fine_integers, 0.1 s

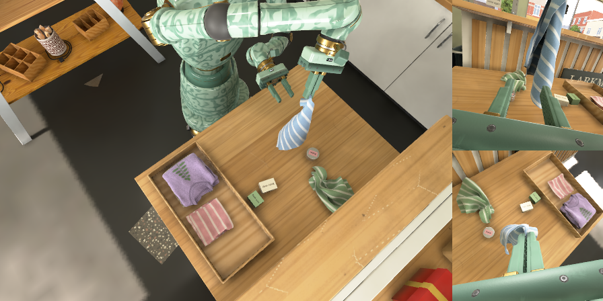R 629 -61 362, 29 -49 -82, -47 -82 32, 2. L 529 -9 168, 98 -21 1, -21 -98 -2, 41. Base. Camera 813 -491 1011, -28 20 -94, 61 79 -1
62931,-6118,36153,25858,-5680,5695,176,52858,-878,16759,21087,-2456,21261,4097,0,0,0

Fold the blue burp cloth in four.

62928,-6119,36157,25853,-5689,5698,142,52857,-879,16762,21086,-2456,21262,4097,-5,10,0
